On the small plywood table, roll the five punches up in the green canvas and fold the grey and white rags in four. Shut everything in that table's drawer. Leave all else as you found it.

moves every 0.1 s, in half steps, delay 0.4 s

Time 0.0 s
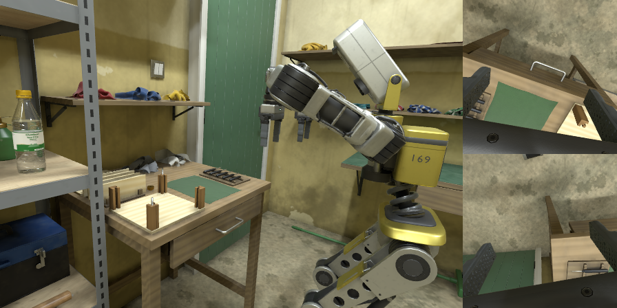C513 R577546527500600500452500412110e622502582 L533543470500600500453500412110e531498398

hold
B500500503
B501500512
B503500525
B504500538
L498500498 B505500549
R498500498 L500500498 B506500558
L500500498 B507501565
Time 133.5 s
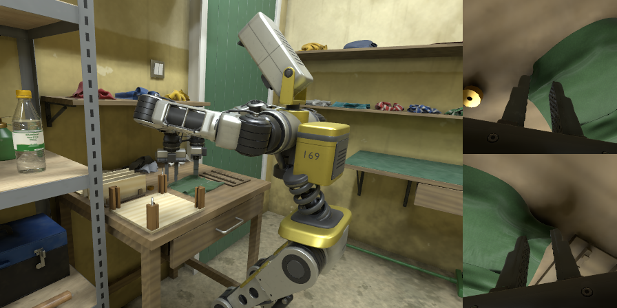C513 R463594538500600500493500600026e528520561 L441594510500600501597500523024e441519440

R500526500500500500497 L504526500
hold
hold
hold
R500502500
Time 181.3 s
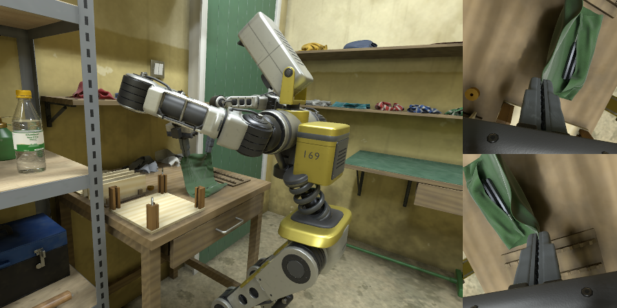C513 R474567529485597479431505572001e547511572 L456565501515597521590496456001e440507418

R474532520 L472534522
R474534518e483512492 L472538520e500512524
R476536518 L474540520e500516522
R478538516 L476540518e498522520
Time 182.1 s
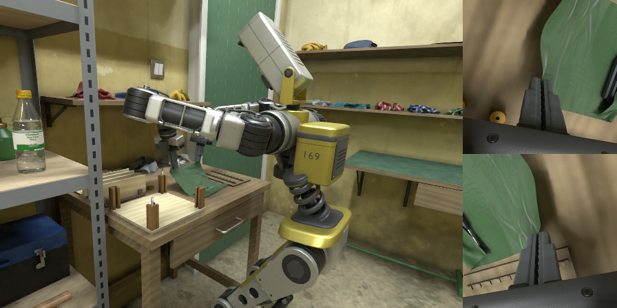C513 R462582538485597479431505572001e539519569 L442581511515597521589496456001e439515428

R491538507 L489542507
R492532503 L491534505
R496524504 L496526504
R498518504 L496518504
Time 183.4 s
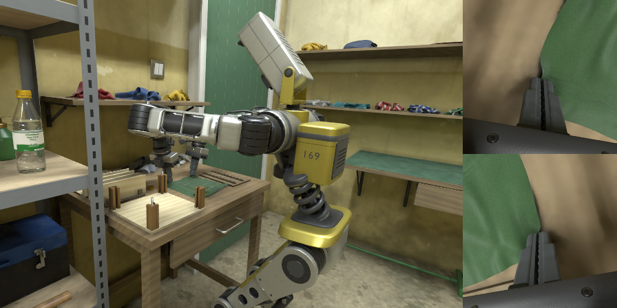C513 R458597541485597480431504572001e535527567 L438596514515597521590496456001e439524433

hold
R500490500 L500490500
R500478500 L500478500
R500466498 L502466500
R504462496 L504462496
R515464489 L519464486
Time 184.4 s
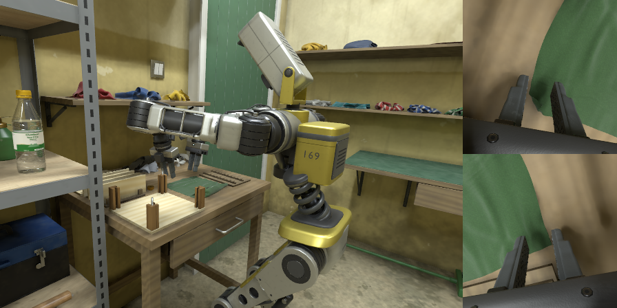C513 R459589540485597480431504572028e537523568 L439589513515597521590496456027e438520431

R545492464 L558492457
R545492464 L558492459
R545490466 L556492459
R539492469 L549492464
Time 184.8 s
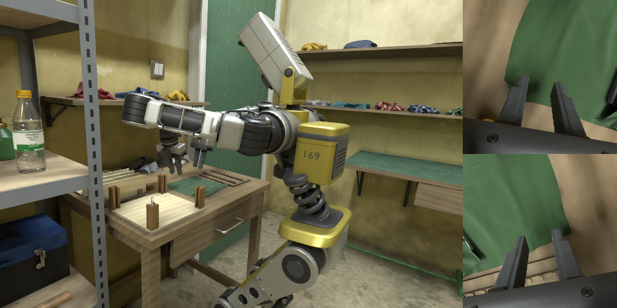C513 R467585534485597480431504572028e542520571 L449585506514597521590496456027e438516423

R532494475 L541494470
R524496480e508486501 L530496479
R517496488 L522498484
R509498493
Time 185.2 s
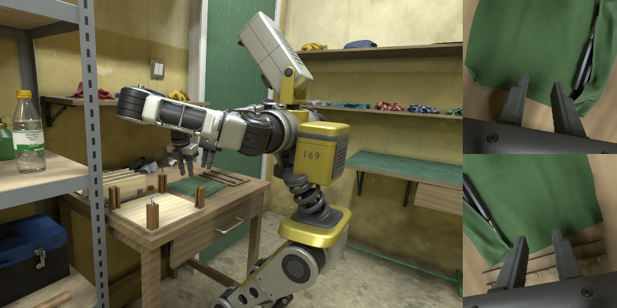C513 R477583527485597480431504572028e547518573 L462583497514597521590496456027e438513416

R502500498
L500500500
hold
hold
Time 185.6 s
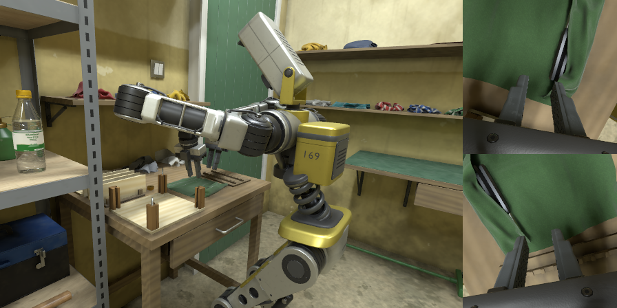C513 R481582523485597480431504572028e549516574 L468583492515597521590496456027e438513414

R504504498 L502502498
R506508497 L505504494
R511510493 L507508489
R515514491 L507512485500502498500e501498490
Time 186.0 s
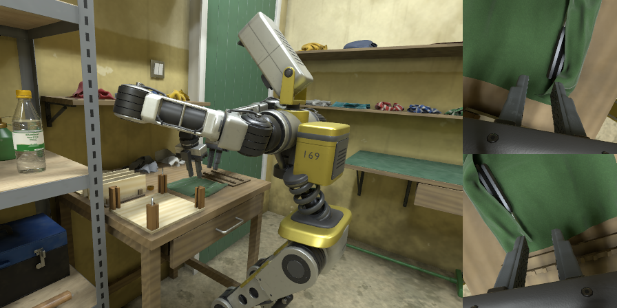C513 R481583523485597480431504572028e549516574 L468583492515597521590496456027e438513414

R519518488 L510516481e501498488
R521522488 L510518479e499506484
R517526490 L508522481
R511530493 L505528488
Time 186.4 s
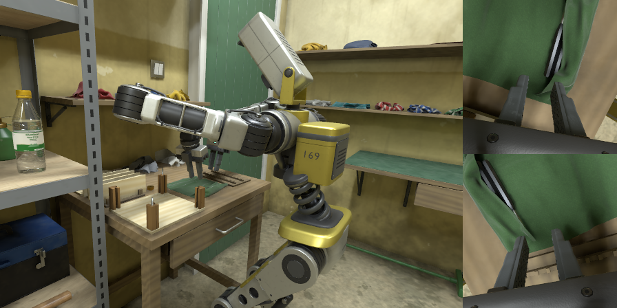C513 R484585521485597480431504572028e549516574 L469584490515597521589495455027e438513412

R506532497 L505534494
R502532498 L502534498
R500528498 L500530498
R500524500 L500526500
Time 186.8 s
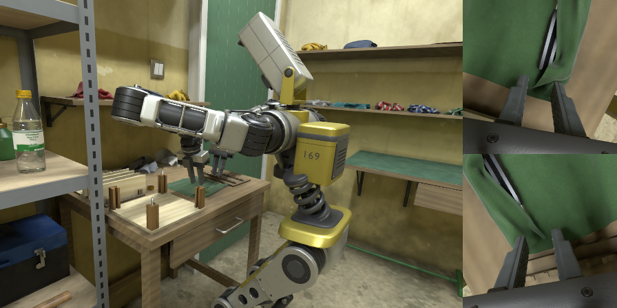C513 R487590519485597480431504572028e550519575 L471589487516596521589495455027e438515410

R500518500 L500520500
R500512500 L500514500
R500506500
hold
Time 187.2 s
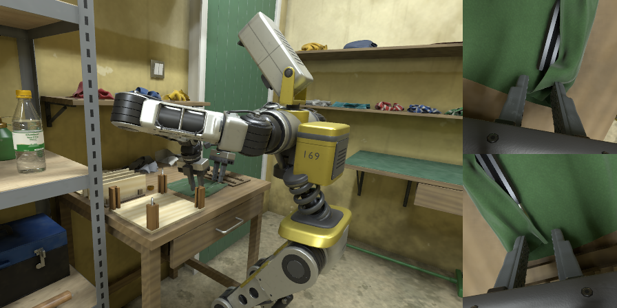C513 R488596519485597480431504572028e549522574 L471596486516596521589495455027e438518411

hold
hold
R500498500500500500472 L500500500500500500472
hold
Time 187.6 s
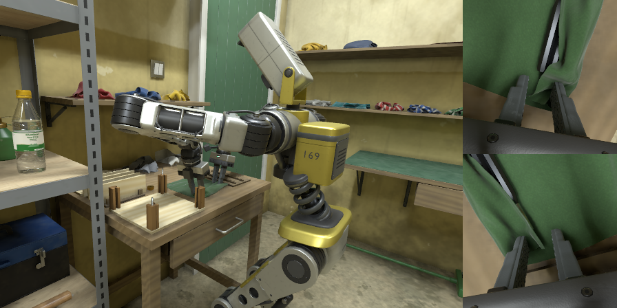C513 R488598519485597480431504572028e548523574 L471597486516596521589495455027e437519412

hold
hold
hold
hold
hold
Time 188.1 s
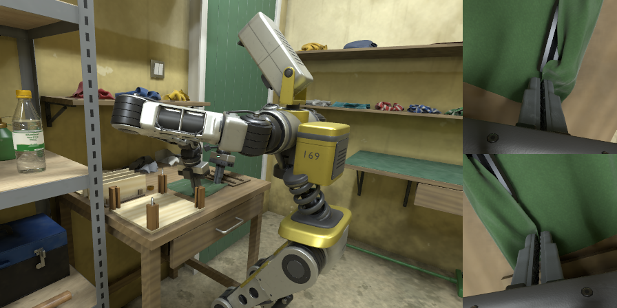C513 R488598519485597479431504572001e548523574 L471597486516596521589495455001e437519412

hold
R502498500 L500498500
R502496500 L500494498
R502490500 L500490498
R504488498 L502486498
R504484498 L502482496
R504482498 L501480494
R506480499 L501480494
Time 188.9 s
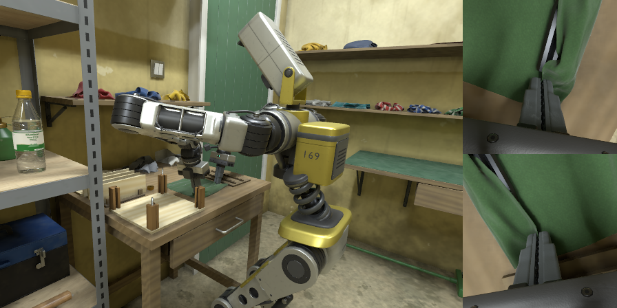C513 R488597519485597479431504572001e549522575 L471597486516596521589495455001e437519411

R506480499 L502480496
R506480499 L502480496
R504482498 L501480494
R504482498 L501480494
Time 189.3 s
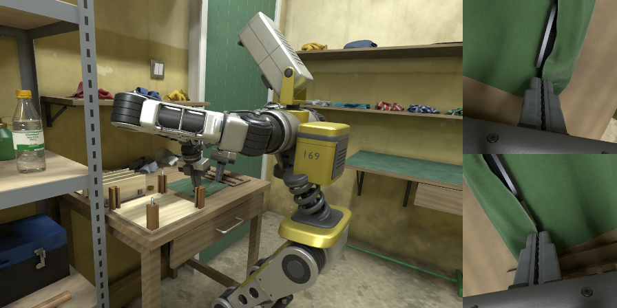C513 R489594519485597480431504572001e550520575 L471593485516596521589495455001e438517409

R506482499 L500480496e505484494
R506484499 L502482496
R504486498 L502484496
R502490498 L500488496
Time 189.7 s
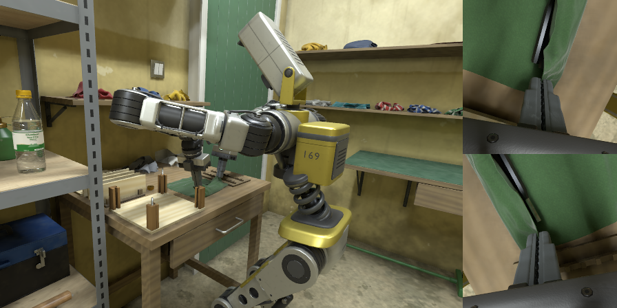C513 R490589518485597479431504572001e552518575 L472588484516596521589495455001e438515407

R502492500 L500492498
R500496500
hold
hold
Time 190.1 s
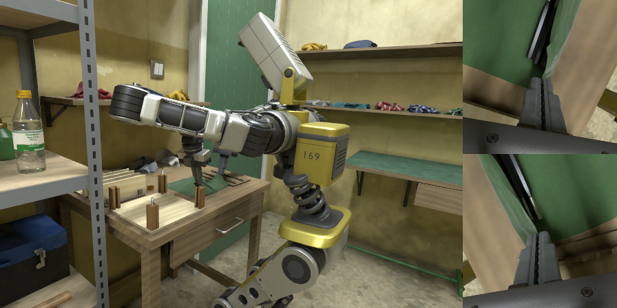C513 R491586518485597479431504572001e553517575 L472585483516596521589495455001e439513406

hold
hold
R500500500498500498500 L500500500498500500500
R500502500 L498502502496500498500
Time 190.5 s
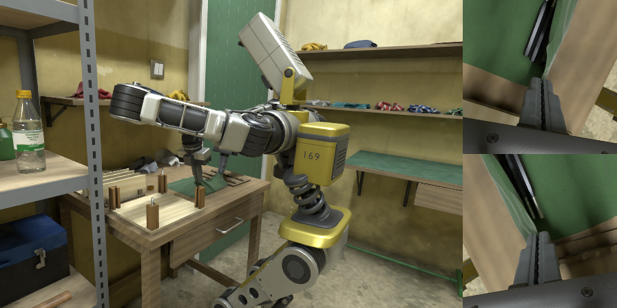C513 R491585518485597479431504572001e553517575 L472584483516596521589495455001e439513406

R498502502498500496500e494496497 L498502502494498497500
R498502502499502492500e488492495 L498502502494498497500
R498502502499502490500 L496502504492498497500
R498504500499502490500 L494504503490498495500
R498504502499502488500 L494504503488498495500
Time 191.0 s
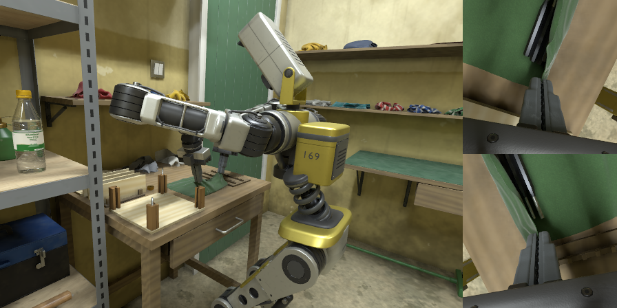C513 R491586518487597478431506572001e552517575 L472584483517597519589493455001e439513407

R498504502499502488500 L496504504488498495500
R498504502499502488500 L496502504490498495500
R498504502499502488500 L496502504490498495500
R498504502497502490500 L494502503488498495500
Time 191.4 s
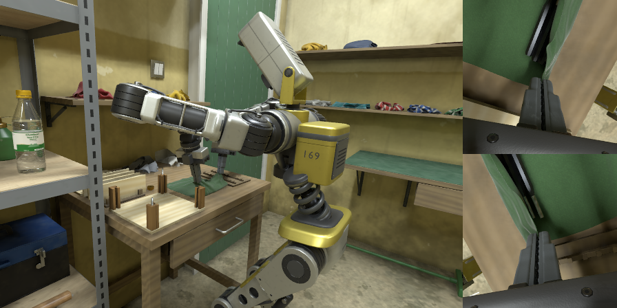C513 R490586518495597478433513573001e549516574 L471585484520597511590487458001e439512411

R498504502497502490500 L493504505488498495500
R498504502497502488500 L495504506490498495500
R498502502499502488500 L496502504490498495500
R498504502499502488500 L494502503488498495500
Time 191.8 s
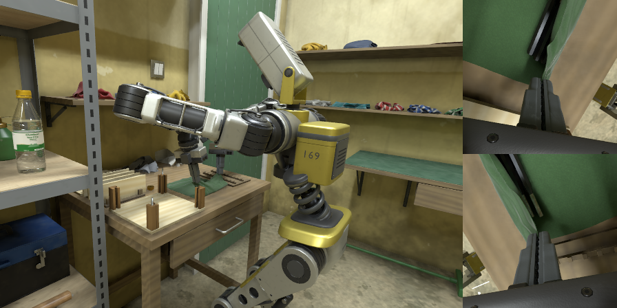C513 R490587519502597477435519574001e546517573 L470585485523597505590481460001e438513415

R498504502499502488500 L496504504488498495500
R496506502497500490500 L496508504491500493500
R498508502495500491500 L496510502493502491500
R498510502493500491500 L496510504493502491500
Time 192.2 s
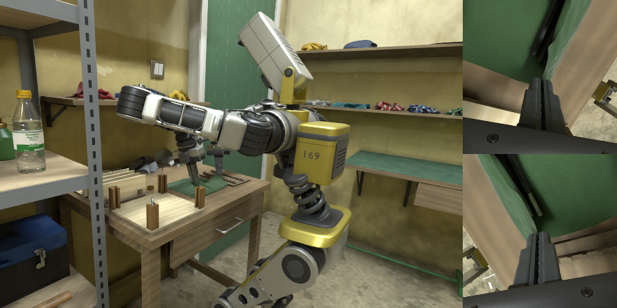C513 R490588519511596476438526574001e543518571 L469586486527596497589474463001e438513419

R498510502493498489500 L496510504493500491500
R496512502493498489500 L496512504493500491500
R498512502493498491500 L496514504493502491500
R498510502493498491500 L496514504493502491500
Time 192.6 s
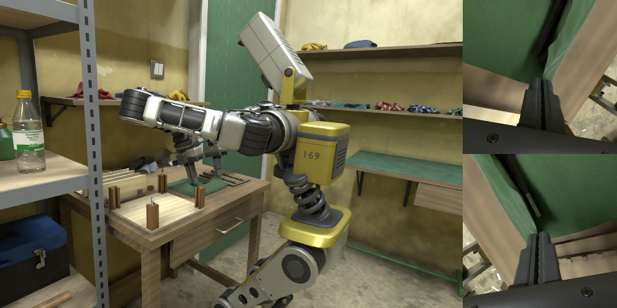C513 R489589520518594472441533574001e540521570 L468588486532594491587467464001e438516423

R498510502493498491500 L496512504493502489500
R496510502493500491500 L496512504493502489500
R498510502493500489500 L496512504493500491500
R498508502495498491500 L496510502495500493500
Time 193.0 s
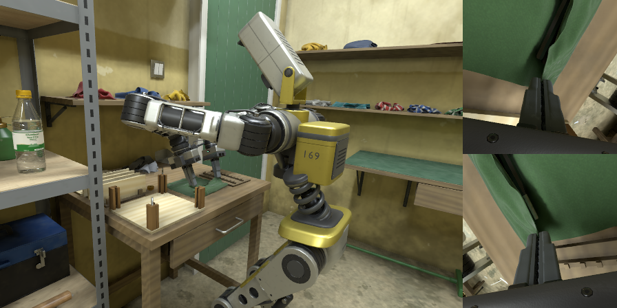C513 R489592520525591468442541571001e537524569 L467591487539591486585459466001e438519427

R498508502495498493500 L496508502497502494500
R498506500496500496500 L496506502496502496500
R500504500498500496500 L498504502496500496500
L500502500
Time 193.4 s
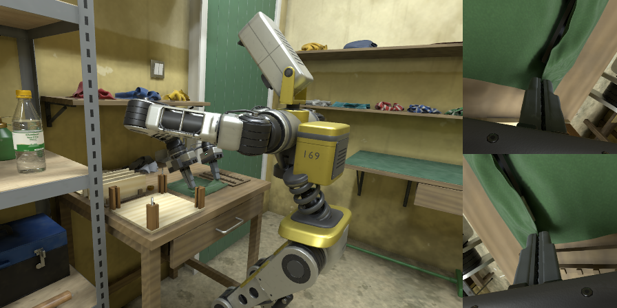C513 R488594520531588464445548568001e535527567 L466593488545587481581452467001e438522430

hold
hold
hold
R498500502500500500512 L500500500500500500513
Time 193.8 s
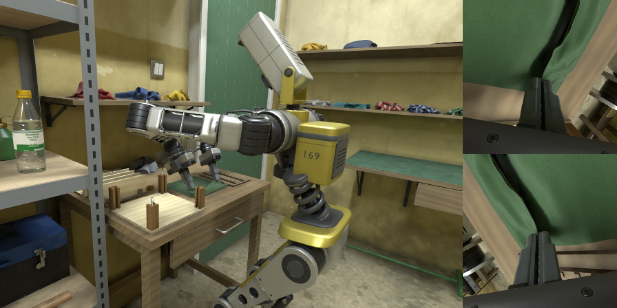C513 R488595520534586462446551567001e534528566 L465594488547586479579448468001e438524431

hold
R500500500
hold
hold
hold
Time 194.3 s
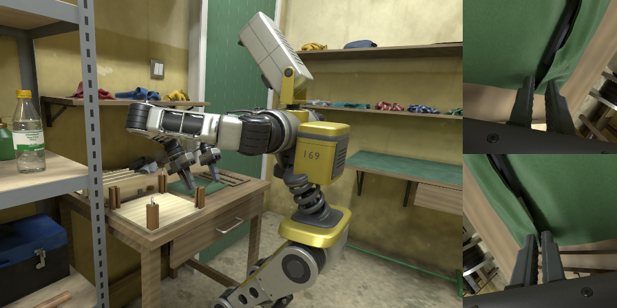C513 R488595521534586462446551567013e534528566 L465594488547586479579448468014e438524431

R496502504 L496502504
R491504507 L489504507
R485506511 L485506511
R481506514500500502500 L481508514502500502500
R478506516503500506500 L478506518503500506500
R476502516507502509500 L478502520507498511500
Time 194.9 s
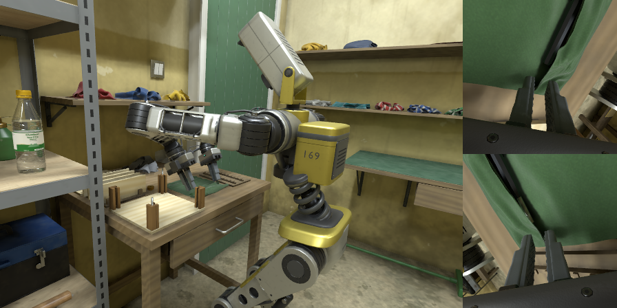C513 R487595521534586462446551567013e533529566 L465594489547586479579448468014e438524432

R478496516509502511500 L480496520509498513500
R481490512509502513500 L482492516511498513500
R483482510509502513500 L487484515511498511500
R485478507509502513500 L489478513509498511500e501476492
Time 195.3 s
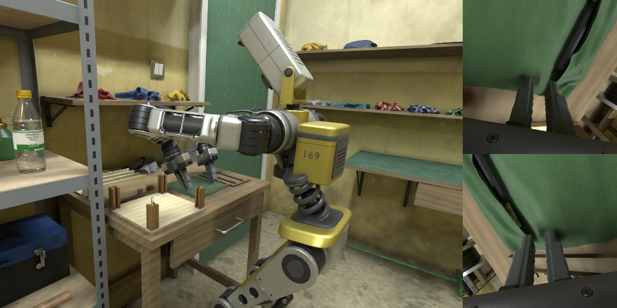C513 R483596524532588463445548568013e532529565 L460596492545587480581451467014e439525434

R487476507509502513500e508472505 L491476513509498513500e502472496
R487476507509502513500 L491476513509498513500
R487476507511502513500 L491478511509498513500
R487476507509502511500 L491478511509498513500
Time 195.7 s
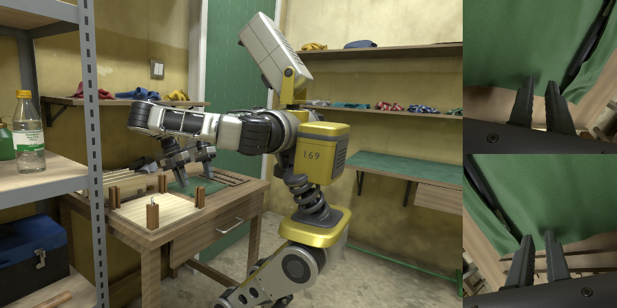C513 R479594527523592469442539572013e533526566 L457593495537592488585461465014e439521433

R489478505509500511500 L493480511507498511500
R491484505507500509500 L493484509505500509500
R494488503505500507500 L493488507503500506500
R494492501506500505500 L496492504502500504500
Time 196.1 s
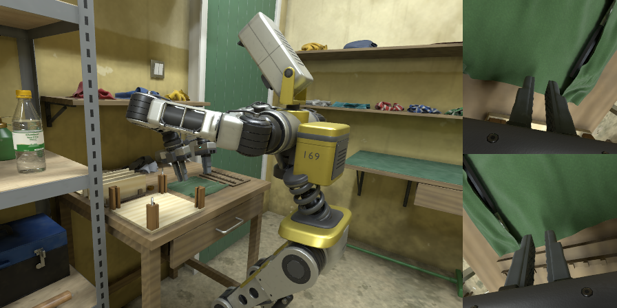C513 R476588528512596476440527575013e535520567 L455587498527596496590474465014e439516431

L498496502
R500498500
hold
hold
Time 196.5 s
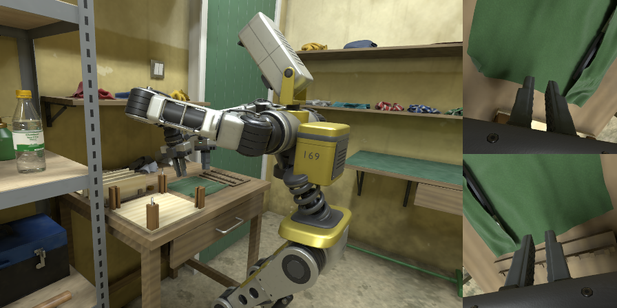C513 R474585529507597479440521577013e536518567 L453585500522598500591479464014e439514430

R496502502504500500508 L498500504498496502508
R491502505504504500500 L493502505496494504500
R489504509506508501500 L489504509495490506500
R485506511510512499500 L485506511495488508500
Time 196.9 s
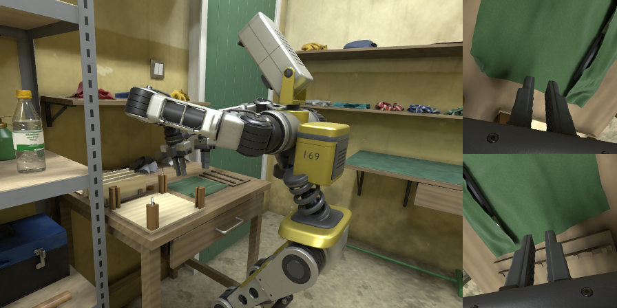C513 R474585529507598479440520577013e536517567 L453584500522598501591480464014e439514430

R481506514512516499500 L480506516495484510500
R478506518514518499500 L478506518495480510500
R478508520514518499500 L476508520495480512500
R476512518514518499500 L474512520495480512500
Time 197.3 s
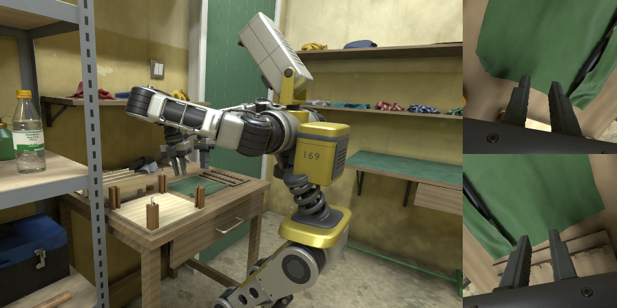C513 R472585531506598482444518581021e535517566 L452585501519598501594482470022e440513431

R476520518514520501500 L476520520495478512500
R476526518514520503500 L476526522497480512500
R478528516512516505500 L478526520499482510500
R483526514510512503500 L482526516499484508500
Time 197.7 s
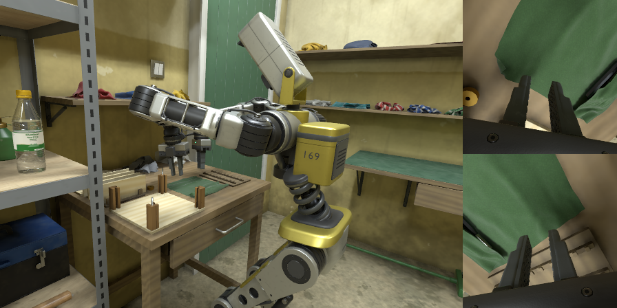C513 R467587535504599489456511589021e531517563 L447587505511599500598489483022e441513436

R487522511508510503500 L489522511499488506500
R491516509506508503500 L491516507500494504500
L494506503500498504500
R498502502 L498502502500498502500
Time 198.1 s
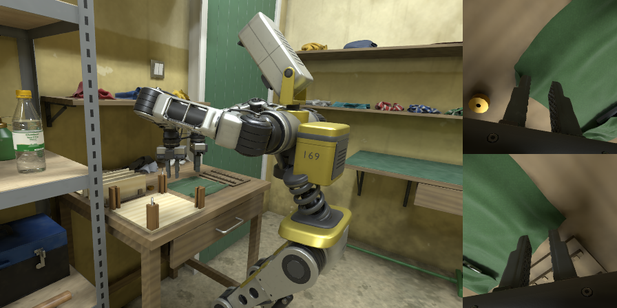C513 R463592538501600497469503595021e528518561 L442592510503600501600497498022e442515441

hold
hold
R498516500 L498516498
R496530502 L498528498
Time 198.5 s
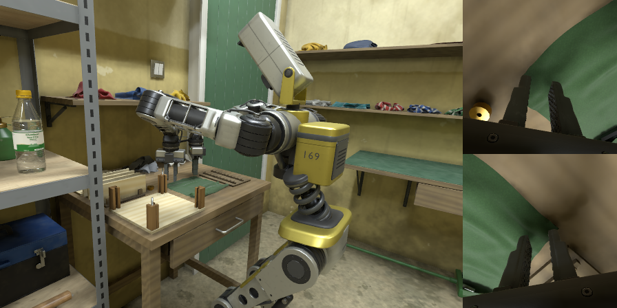C513 R461595540500600500473500596021e527519560 L440594511500600500600500503022e442516443

R496524502 L498524498
hold
hold
hold
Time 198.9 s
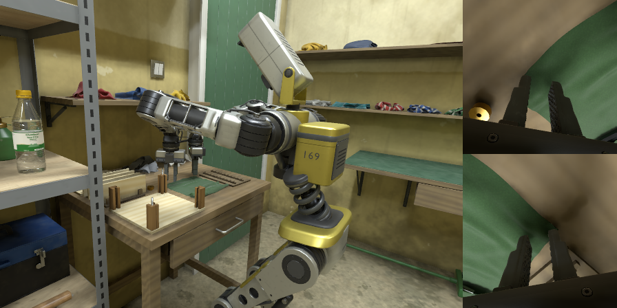C513 R461597540500600500473500596021e526521560 L440597511500600500600500503022e442517443

R500500500
R500502500 L500502500
R500504500 L500504500
R500506500 L500508500
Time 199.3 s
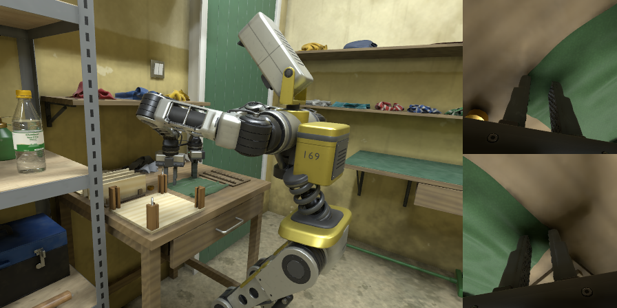C513 R460599540500600500473500596021e526522560 L440599511500600500600500503022e442518443

R500506500 L500508500
R500506500 L500508500
R500508500
hold
hold
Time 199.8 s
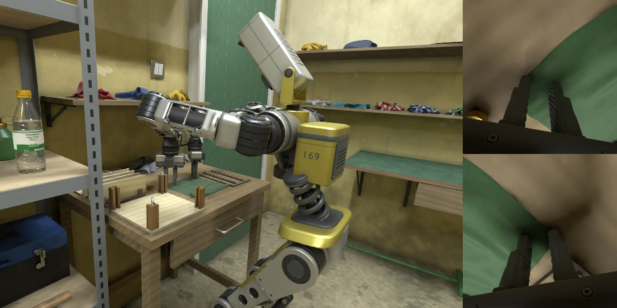C513 R460599540500600500473500596021e526522560 L440599511500600501600500503022e442518443

hold
R500506500500500500490 L500508500500500498490
R500506500500500500490 L500508500500500498490
R502506500498500500494 L500508500500500498494
R502506500498500498494 L500508500500500498494
R500506500500500498495 L502508500500500498495
hold
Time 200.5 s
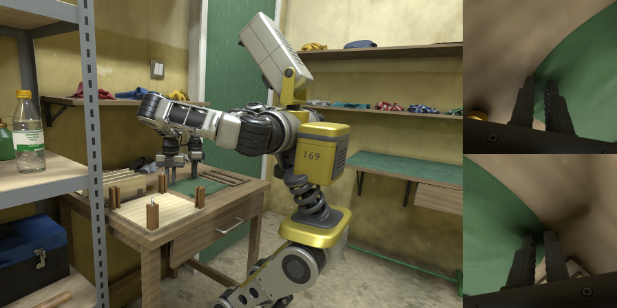C513 R460599540499600500473499596012e526522560 L439599511500600501600500503012e442518443

hold
L502508498
hold
hold
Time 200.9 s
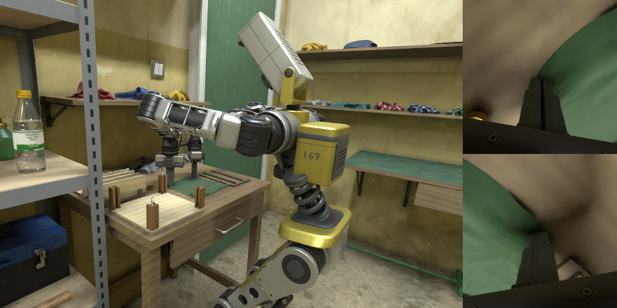C513 R460599540500600500473500596000e526522559 L439599511500600501600500503001e442518443

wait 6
L502510498
hold
L502508498
hold
hold
hold
L502510498
hold
hold
L502508498
hold
hold
hold
L502510498
hold
hold
L502508498
hold
hold
L502510498
hold
hold
L502508498
hold
hold
L502510498
hold
hold
L502508498
hold
hold
L502510498
hold
hold
L502508498
hold
hold
L502510498
hold
hold
hold
L502508498
hold
hold
L502510498
hold
hold
hold
R502500500 L502504498
R502494500 L502498498
R500488500 L502494498
R500486500 L502490498
L500492500
L500496500500500500495
hold
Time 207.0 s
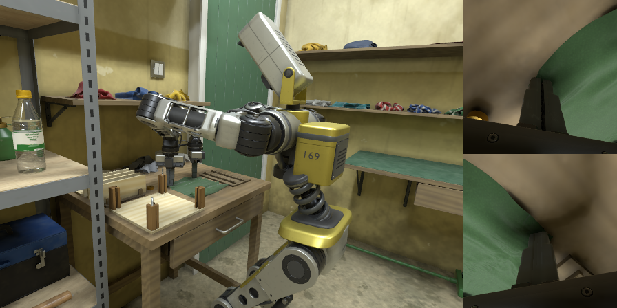C513 R461599540500600500473500596000e526521560 L440599511501600501600499503001e442518443

hold
hold
hold
R500500500500500500528 L500502500500500500528
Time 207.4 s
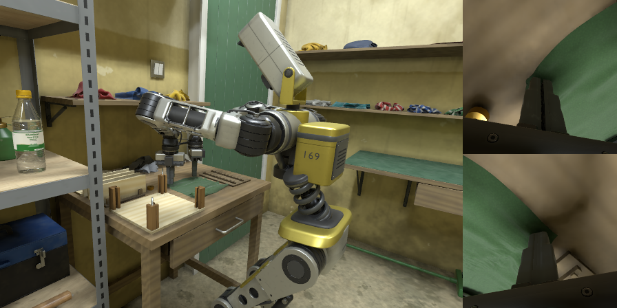C513 R461597540500600500473500596000e526521560 L440598511501600501600499503000e442517442

R502500498 L502502498
hold
R502500498 L502500498
R502502496 L504500498
R504502496 L504502496
